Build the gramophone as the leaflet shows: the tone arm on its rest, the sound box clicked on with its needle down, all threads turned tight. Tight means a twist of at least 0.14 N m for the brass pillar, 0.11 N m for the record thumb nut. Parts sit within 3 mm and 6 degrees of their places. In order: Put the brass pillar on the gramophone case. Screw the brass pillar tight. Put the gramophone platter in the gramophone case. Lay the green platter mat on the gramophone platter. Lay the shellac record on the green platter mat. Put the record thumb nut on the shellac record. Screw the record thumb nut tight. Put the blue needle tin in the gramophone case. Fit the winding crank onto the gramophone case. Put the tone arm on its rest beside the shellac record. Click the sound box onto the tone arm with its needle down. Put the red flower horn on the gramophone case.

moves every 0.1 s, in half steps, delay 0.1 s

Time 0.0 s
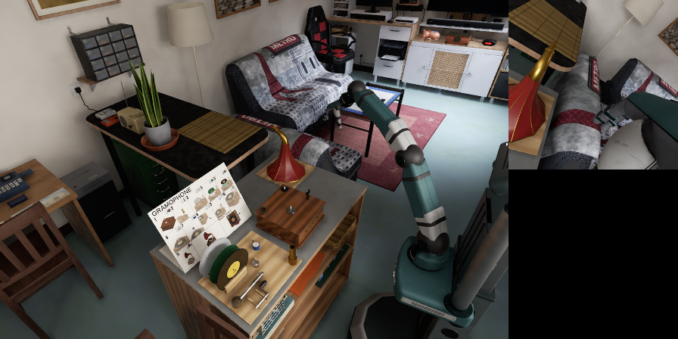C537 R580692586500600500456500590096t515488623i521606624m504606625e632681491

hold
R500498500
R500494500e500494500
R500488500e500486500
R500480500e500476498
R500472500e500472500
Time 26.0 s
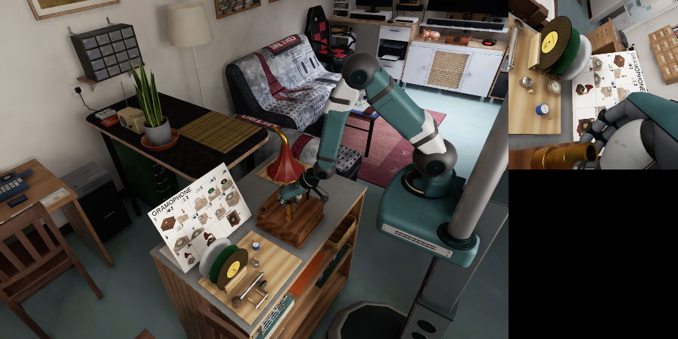C537 R516718480498594535400500495017t515529624i524562625m506561625e564581459

R500498616500524500500
R500500616502522500500
R500500616502522500500
R501498614500520500500
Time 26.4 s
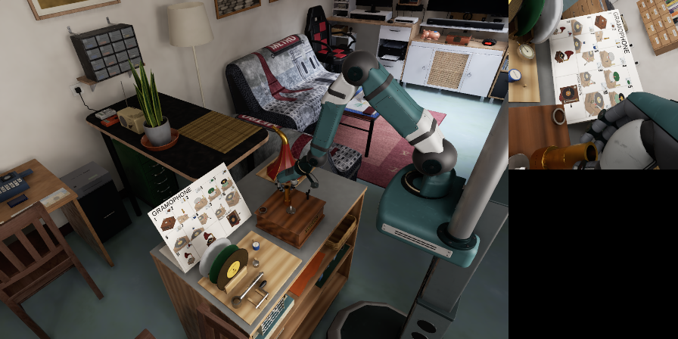C537 R516718503504594535401500512017t515529624i524562625m506561625e567584470

R501498614502520500500
R501498606502518500500
R502500596502514500500
R502504574502512500500
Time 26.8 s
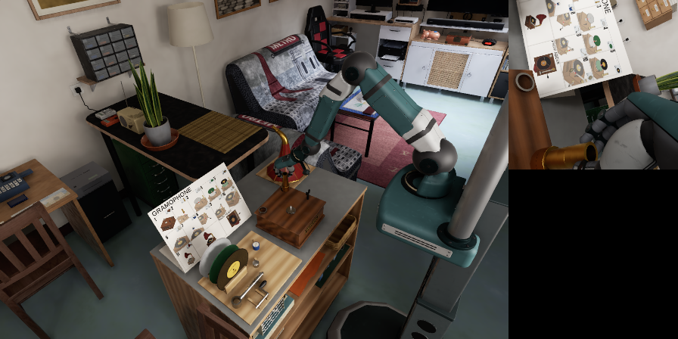C537 R516718526509594533404500526017t515529624i524562625m506561625e569588479

R502508550
R500518526500504500500
R501526510
R502520502
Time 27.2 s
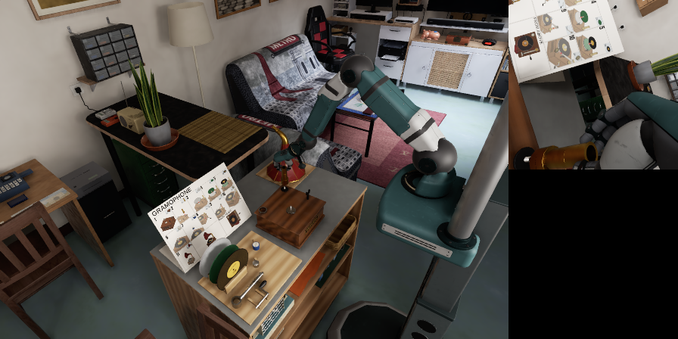C537 R516720537511594533405500532017t515529624i524562625m506561625e569592485

R500506500
hold
hold
R500502496t502523492i497488496
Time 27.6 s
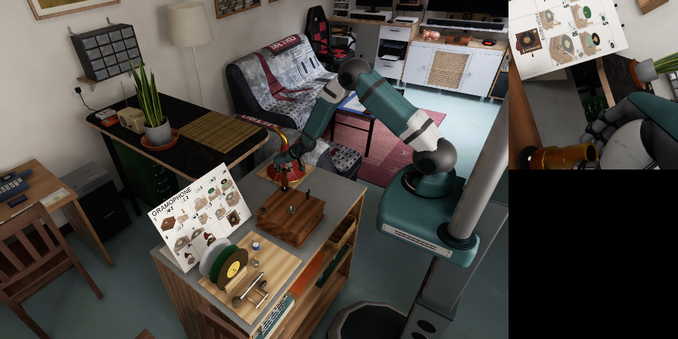C537 R516723537512594533405500532017t515529624i524562625m506561625e568594486

R499506492t502521493i498489497m500489495
R499510490502498500500t502520493m500490495
R497512490t502519494i498489497
R498514496i498490496
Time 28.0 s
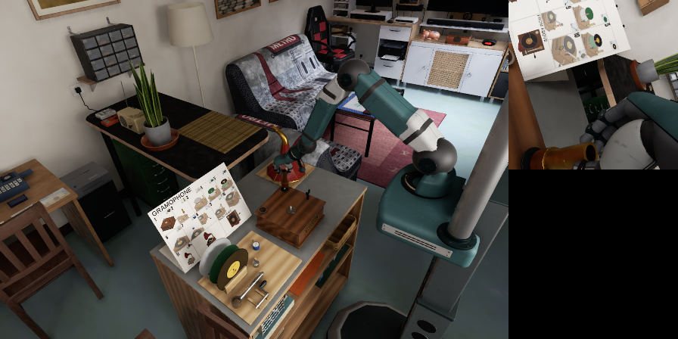C537 R516724536511594533405500531017t516529624i524562626m507561625e568595486

R500512502m499491496
R502508506500502500500t501519494
R505504508i498491497
R505502508500502500500t501518494
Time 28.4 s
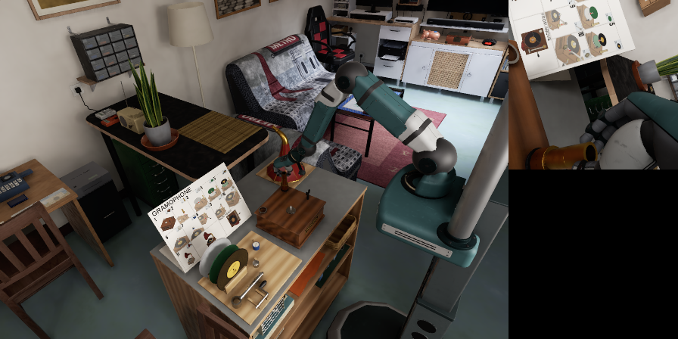C537 R516727536511594533405500531017t516529624i524562625m507560625e567597487

R502502506
hold
hold
R502500502494506502500
